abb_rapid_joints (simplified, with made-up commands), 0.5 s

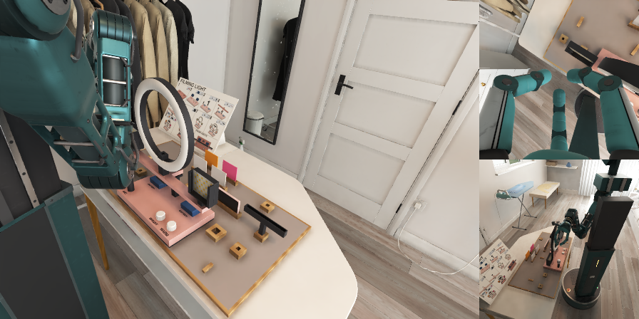R joints -117 23 135 30 -91 156, -196 374 375, -36 39 -85, 82 -30 -49, 25, tips 0 -21 152, 18 11 153, -18 10 152. Torso joints 771. Base. Camera 369 -161 595, -25 82 -51, 93 35 11
MoveAbsJ [-116.9,23.0,135.3,29.9,-90.7,155.8], v10, fine, tool0;
g_MoveTo 25.4;
Set_thumb [0.0,-21.1,152.4];
Set_index [18.3,10.6,152.6];
Set_middle [-18.0,10.4,152.3];
Set_torso [771.2];
Set_base [0.0,0.0,0.0];

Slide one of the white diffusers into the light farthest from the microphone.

MoveAbsJ [-101.1,28.7,132.7,39.9,-83.0,158.5], v300, fine, tool0;
g_MoveTo 25.7;
Set_thumb [0.0,-21.3,152.4];
Set_index [18.7,10.8,152.7];
Set_middle [-18.1,11.0,152.4];
